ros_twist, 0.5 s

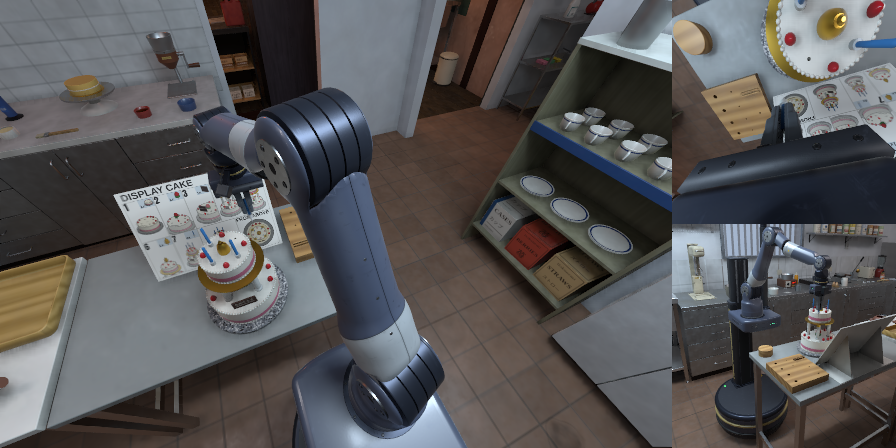R 537 164 292, 1 0 -100, 0 100 0, 6. Base. Camera 13 125 779, 60 -24 -76, -37 -93 0

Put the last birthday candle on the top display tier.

twist: {linear: {x: -0.085, y: 0.091, z: 0.066}, angular: {x: 0.00, y: 0.00, z: 0.00}}
gripper: {position: 0.000}
cmd_vel: {linear: {x: 0.000, y: 0.000}, angular: {z: 0.000}}
